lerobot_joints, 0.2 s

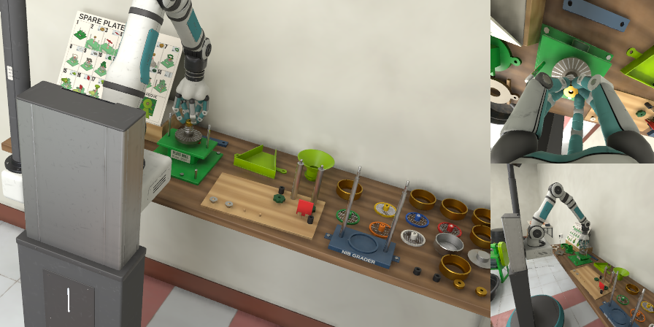R joints 0 22 114 0 44 124, 542 2 146, 0 0 -100, -55 -84 0, 20, tips 0 -19 146, 15 -8 146, 16 8 147, 4 17 142, -20 -11 148. Torso joints 703. Base. Camera -1106 -655 1119, 82 22 -53, 34 -93 13
{"j1.pos": -0.3, "j2.pos": 22.3, "j3.pos": 113.7, "j4.pos": -0.2, "j5.pos": 43.6, "j6.pos": 123.5, "grip.pos": 13, "thumb_x.pos": 0.0, "thumb_y.pos": -19.3, "thumb_z.pos": 146.2, "index_x.pos": 14.7, "index_y.pos": -7.9, "index_z.pos": 146.3, "middle_x.pos": 15.7, "middle_y.pos": 7.6, "middle_z.pos": 147.3, "ring_x.pos": 3.5, "ring_y.pos": 17.0, "ring_z.pos": 142.4, "little_x.pos": -19.9, "little_y.pos": -11.0, "little_z.pos": 147.5, "t1.pos": 703.2, "forward.pos": 0.0, "left.pos": 0.0, "turn_left.pos": 0.0}

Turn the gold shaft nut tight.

{"j1.pos": -0.6, "j2.pos": 22.8, "j3.pos": 113.9, "j4.pos": -0.6, "j5.pos": 43.6, "j6.pos": 98.1, "grip.pos": 13, "thumb_x.pos": 0.0, "thumb_y.pos": -20.3, "thumb_z.pos": 146.2, "index_x.pos": 14.7, "index_y.pos": -7.9, "index_z.pos": 145.3, "middle_x.pos": 14.7, "middle_y.pos": 8.6, "middle_z.pos": 146.3, "ring_x.pos": 2.2, "ring_y.pos": 17.5, "ring_z.pos": 142.8, "little_x.pos": -21.5, "little_y.pos": -10.9, "little_z.pos": 147.6, "t1.pos": 703.1, "forward.pos": 0.0, "left.pos": -0.1, "turn_left.pos": 0.0}
